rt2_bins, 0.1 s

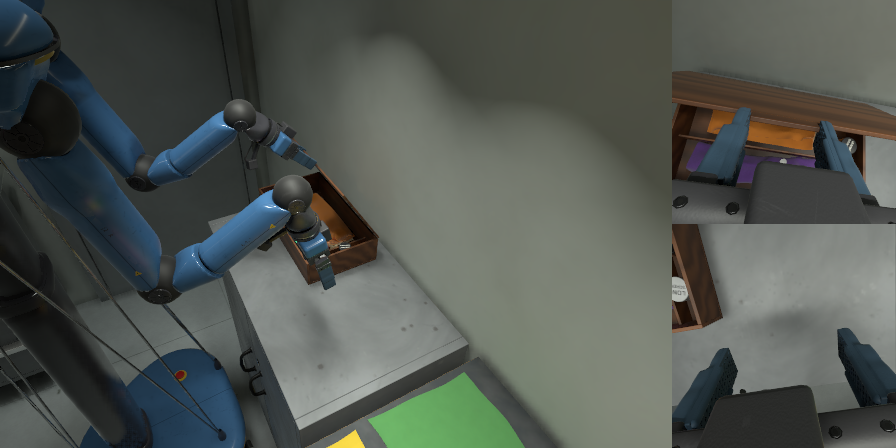R 469 -318 195, 21 -1 -98, -4 -100 0, 94. L 596 -12 281, 71 -4 -70, -5 -100 0, 60. Base. Camera 174 -903 880, 38 66 -65, 86 -50 0

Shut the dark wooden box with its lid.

0 128 128 128 128 128 128 0 124 129 126 128 128 128 115 128 128 128
